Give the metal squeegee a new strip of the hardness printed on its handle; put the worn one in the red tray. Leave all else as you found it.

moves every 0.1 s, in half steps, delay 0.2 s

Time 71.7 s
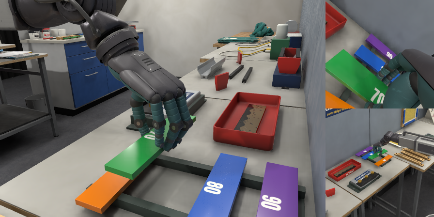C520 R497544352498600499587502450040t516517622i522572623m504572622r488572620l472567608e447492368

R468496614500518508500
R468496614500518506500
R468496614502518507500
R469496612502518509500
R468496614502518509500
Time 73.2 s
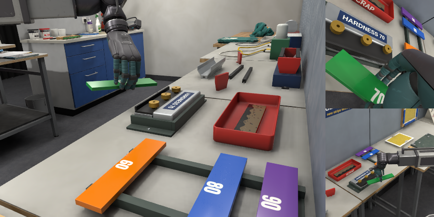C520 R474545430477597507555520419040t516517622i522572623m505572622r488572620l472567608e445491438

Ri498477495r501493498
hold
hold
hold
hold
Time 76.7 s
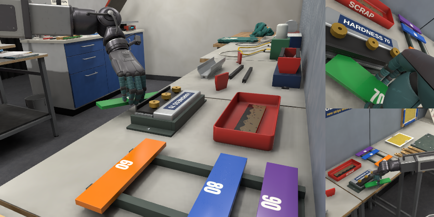C520 R480555427499600500558501418040t516516622i522571623m504572623r488571619l472567608e438502438

R511500518
R510500515
R511500514
R509498511
R506498508
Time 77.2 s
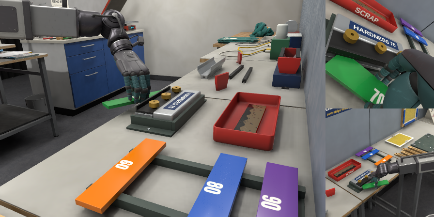C520 R483555432501600499558499418040t516516622i522571623m504572623r488571619l472567608e441503443

hold
R501500498
hold
hold
hold
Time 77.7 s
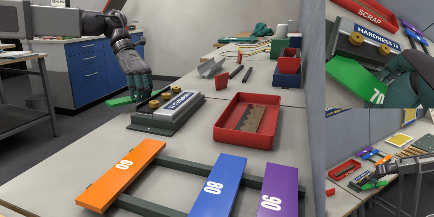C520 R484555434501600500558499418040t516516622i522571623m504572623r488571619l472567608e442502444

Rt501519496i499489498m500496499r500498500
Rt499500500i500499500m501500500r500501500
Rt500499500i500501500m500501500l500501500
hold
Rt500500499i500501500m500501500r500501500l500502500
Ri500501500m500501500r500502500l500502500
Rt500496500i500505500m500505500r500505500l500505500
Rt500495500i500508500m500507500r500508500l501509499
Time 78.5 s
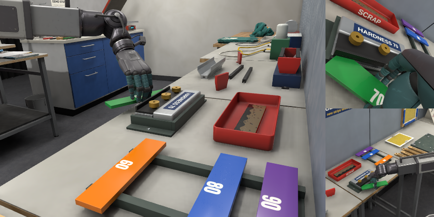C520 R484555433501600500558499418045t516514622i522574624m504574623r488573619l472568608e442502443

Rt499495500i500510499m500510499r500510500l500513498
Rt499499500m500506500l500511498
R501494498t499502500i499503500l500506499
R501480498i499500500
R494472498499504502500l500502500
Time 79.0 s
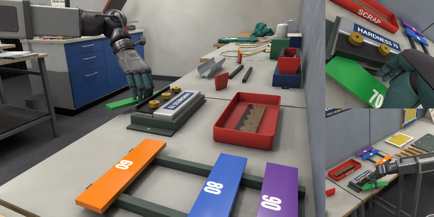C520 R484555433501600500558499418060t515509622i522585623m504584623r488584619l473583606e441502443

R480474496499512502500
R459484492500522500500
R433496486500534500500
R417504486500542500500
R408508485502546501500
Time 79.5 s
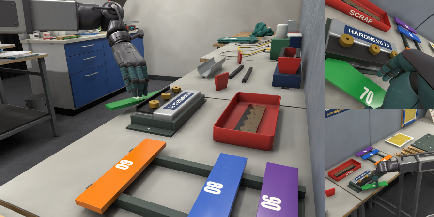C520 R477550432501600499548499412058t515511622i521584623m504584623r488585619l472586605e436498444

R415510485501544502500
R429510485499536502500
R450514487499526502500
R470518489
R486518492501504502500
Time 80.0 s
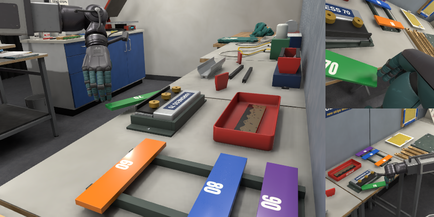C520 R456552429501600500513500401058t515511622i521584623m504584623r488585619l472586605e425500444

R495510494
hold
hold
R509506505
R514512508
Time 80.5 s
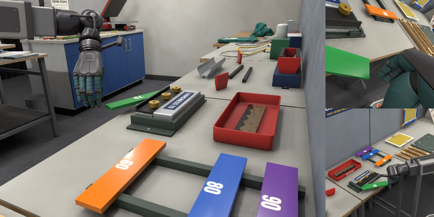C520 R453554428500600500510500400058t515511622i521584623m504584623r488585619l472586605e424501443

R518512510
R516506509
R516502509
R515500506
R514500496500496500500i501499500
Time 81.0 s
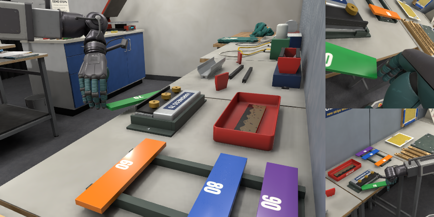C520 R456556430500600500510500400058t515511622i520584623m504584623r488585619l472586605e428503445

R515500484500492500500
R518498476500492500500i502497501
R518498474500490500500i503496501
R519498472501490498500
R519498472501490498500i503495500
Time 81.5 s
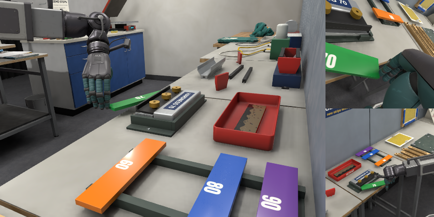C520 R459556427499600500513500401060t515511622i519587623m504584623r488585619l472586605e430503442

R521500473500488500500i503495500
R522500475500488500500i503495500
R524498476500490500500
R524498476500490500500
R523500478500488500500i503494500
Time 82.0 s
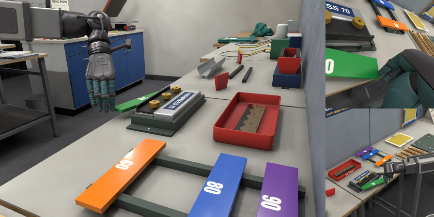C520 R464555420500600500522500403059t515511622i520585623m504584623r488585619l472586605e431502436

R525500478501488498500
R527498479501490498500i503494501
R527498481500490500500
R524500484500490500500i503493501
R519500485500490500500
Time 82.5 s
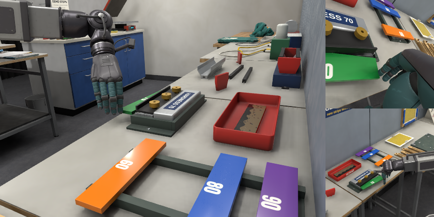C520 R469555414500600500529500404059t515511622i521586623m504584623r488585619l472586605e434502431

R509498484i502492500
R499494483
R493484481
R492478485501498498500
R489482507500490500500i499503500
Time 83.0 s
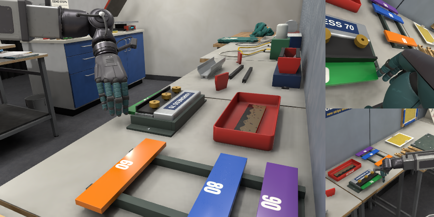C520 R470554410499600500534500406056t515511622i523580623m504584623r488585619l472586605e434500427

R487488530500480500500i498505500
R489494536500478500500i498505500
R493498531500482500500
R497500518500490500500
hold
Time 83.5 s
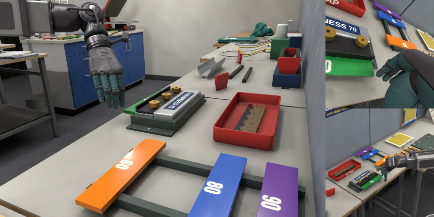C520 R467550415500600500546500411058t515511622i521583623m504584623r488585619l472586605e428498430

hold
hold
R507502512502484501500
R512502529502468501500
R519504541500454500500
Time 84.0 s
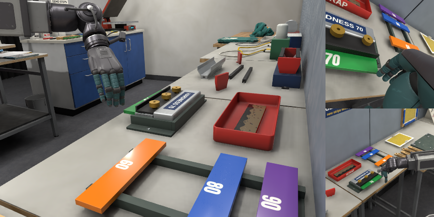C520 R468551419500600500555500416058t515511622i521584623m504584623r488585619l472586605e426498430

R521504548500446500500
R523504551500444500500
R521506548500446500500
R519518533502460501500
R518526516502478501500
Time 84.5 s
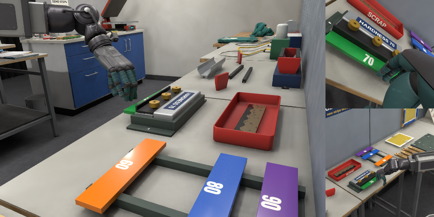C520 R472551430500600499585500447058t515511622i521584623m504584623r488585619l472586605e424499432

R519520499502490499500
R522506490
R520500487
R520500489r499500500
R517502491m500502500
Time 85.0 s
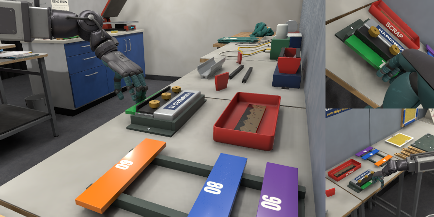C520 R477555431500600500590500456057t515511622i521584623m504582623r488584619l472586605e427502431

R517502491m500503500
hold
R506500495m499505500r500502500
R498496499i500503500m499507500r500503500
R493490502m499508500r500504500
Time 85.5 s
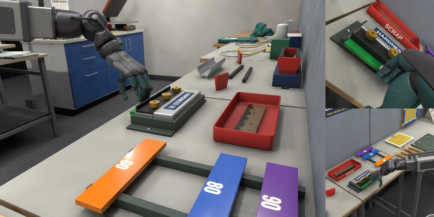C520 R479555430500600500590500456055t515511622i521582623m504580623r487582619l472586605e430502430

R493474502500498500500r500502500
R501458498500494500500m500503500
R510454486499482502500i500499500m501498500r500499500
R517458478499468502500m501497500
R518466476500466500500
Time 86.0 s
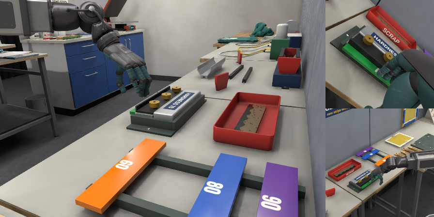C520 R479547430500600500593500462060t515511622i521585623m504587623r487585619l472586605e429495428

R516476482501474498500m500498500
R509488490500486500500
R504496495500494500500
hold
hold
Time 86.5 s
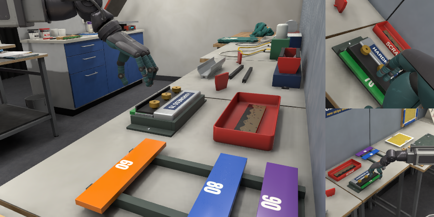C520 R482542426500600499598500481058t515511622i521584623m504584623r487585619l472586605e430491421

hold
Rt500498500i500503499m500501500r500499500
Rt500491501i501510499m500507501r500486498l500495501
Rt500484501i502516497m501514501r501469489l503475500
Rt500483500i503515497m502517500r503455470l507456485
Rt500488499i502510497m502514499r504463463l508459471
Rr502481473l505476471
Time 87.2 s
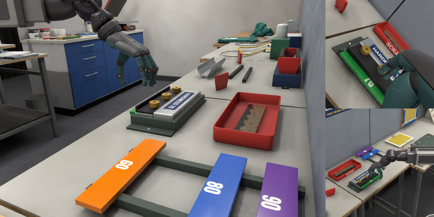C520 R482542426500600500598500481082t515499623i522597621m505595624r488560613l474568607e430491421

Rr501494488l503491482
Rr500499496l502497490
R502500499502498501500t500501500i500498501m500498500r500499498l502498494
R509502497502482501500t500505500i500495501m500494500l502499496
R516504494500460500500t500508500i500493502m500491500r500500499
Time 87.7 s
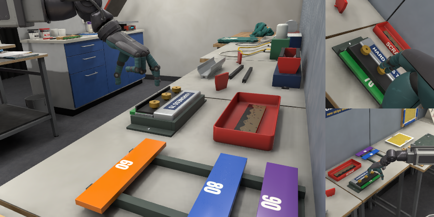C520 R482542426500600500598500482093t515490622i524603619m506605623r491532579l481533573e430491421

R524506490499432502500t500510500i500492502m500490500
R531506486499408502500t500511500i500493502m500489500
R538506484502396501500t500511500i500492502m500489500
R540506485502392499500t500511500i500491501m500489500
R540506485502390499500t500509500i500490501m500489500
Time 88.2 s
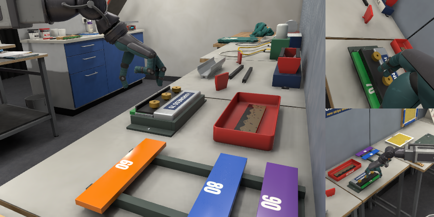C520 R487543424499600499593501536073t515504622i524593622m506591623r491531578l481532571e441492406

R540506485502388501500t500506500i500490500m500489500
R542506485501388502500t500505500i500490500m500495500
R539508487501392502500t500505500i500491500m500495500
R531512488501402502500t500506500i500497500
R524516490501414502500t500500499i500498500m500499500
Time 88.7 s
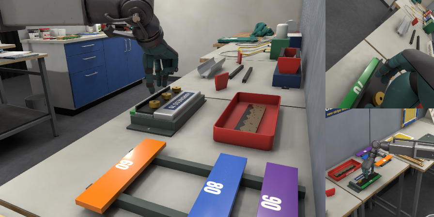C520 R498545421501600499519501598046t515516622i524577623m506576623r491531578l481532571e474494393

R512520493501432502500t500503499i500495499m500496499r500499498l501500499
R505522497499452502500t500497500i500497500m500499500r500500499l501500500
R501516498499474502500t500501500i500495500m500496500
Rt500504500m500496500
R500500500499498502500t500505500i500495500m500496500
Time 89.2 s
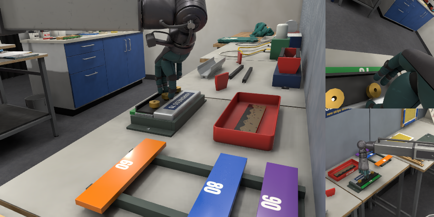C520 R502549420501600500457500590038t515518622i524571623m506572623r491531578l482532570e492498395

Rt500505500i500495500m500496500
Rt500504500i500495499m500496500
Rt500504500i500494499m500496500
Rt500504500i500499500m500496500
Rt500504500i500501500m500501500
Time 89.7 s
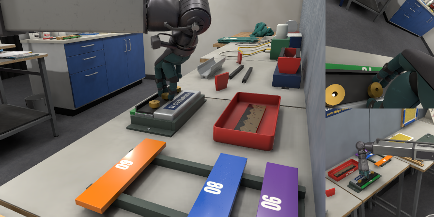C520 R502550420500600500456500590025t515525622i524564623m506565623r491531578l482532570e493498396

Rt500505500m500501500
Rt500505499i499496500m500496499l501500500
Rt501513496i498490498m500490497r500499496l501500497
R501500498500506500500t501515494i498489497m500489496l502499496
R501500498500530500500i499490498r500499496
R501500498500558500500i499491498m499492497r500499496l502500496
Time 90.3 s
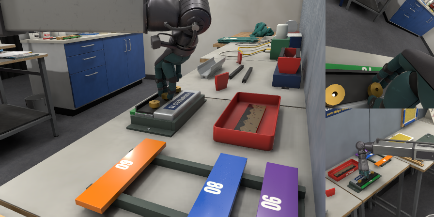C520 R502550420500600500457500590020t515529622i524564623m506563623r491531575l482532568e492498395

R501500498500584500500t502517494i498490497m499490496r500499496l502500496
R501500498501600498500t502515496i498492498m499492497r500499496l501500496
R501500498499608498500t503517494i498491497m500491496r500499496l501499496
R501500498498610499500t503519493i498489497m500490496r500499496l501500496
R500500500500610500500t504521492i498488497m500489495r500499496
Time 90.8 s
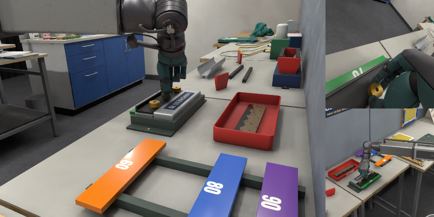C520 R502550420500600500522500598019t514529621i524563623m506563623r492529571l483531562e472498392

R500500500499610498500r500500496l500500498
R500500500499610498500r500500496l500500498
R500500500499610498500
R500500500498610499500
R500500500498610499500r500500497
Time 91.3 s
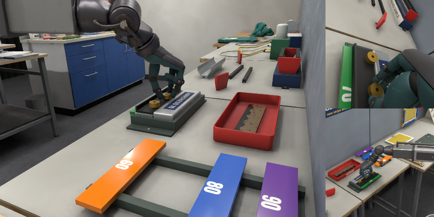C520 R502550419499600501594501533019t515529621i524563623m506563622r492529566l483531557e451498406

R502500499496612499500
R502500499496612499500
R502498501496612499500
R502498501498610501500
R502498499498612501500
